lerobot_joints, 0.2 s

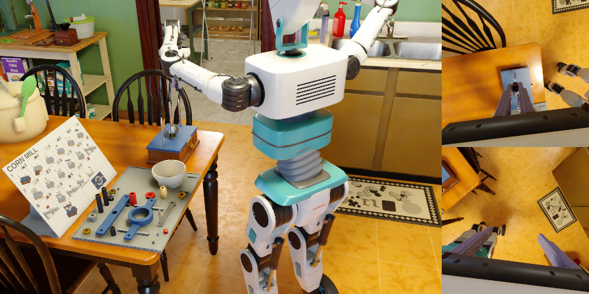R joints -9 128 32 100 -49 100 -152, 364 -355 1215, 0 0 -100, 0 -100 0, 128. L joints 96 18 -80 47 86 -103 -18, 615 190 1059, 0 0 -100, -73 -68 0, 17. Torso joints 392. Base. Camera -1022 916 1732, 76 -43 -49, -51 -86 -3
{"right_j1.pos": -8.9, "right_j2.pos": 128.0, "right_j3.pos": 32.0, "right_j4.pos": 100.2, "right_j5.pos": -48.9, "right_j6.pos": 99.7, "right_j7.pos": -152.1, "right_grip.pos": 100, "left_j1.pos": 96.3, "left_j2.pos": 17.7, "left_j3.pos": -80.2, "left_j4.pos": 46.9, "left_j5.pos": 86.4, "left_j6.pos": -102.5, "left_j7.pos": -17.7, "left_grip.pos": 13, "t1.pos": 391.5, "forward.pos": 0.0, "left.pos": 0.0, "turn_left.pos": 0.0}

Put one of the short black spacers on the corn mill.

{"right_j1.pos": -8.9, "right_j2.pos": 128.0, "right_j3.pos": 32.0, "right_j4.pos": 100.2, "right_j5.pos": -48.9, "right_j6.pos": 99.7, "right_j7.pos": -152.1, "right_grip.pos": 100, "left_j1.pos": 96.2, "left_j2.pos": 17.7, "left_j3.pos": -80.2, "left_j4.pos": 47.0, "left_j5.pos": 86.3, "left_j6.pos": -102.5, "left_j7.pos": -17.7, "left_grip.pos": 0, "t1.pos": 391.5, "forward.pos": 0.2, "left.pos": 0.0, "turn_left.pos": 0.0}
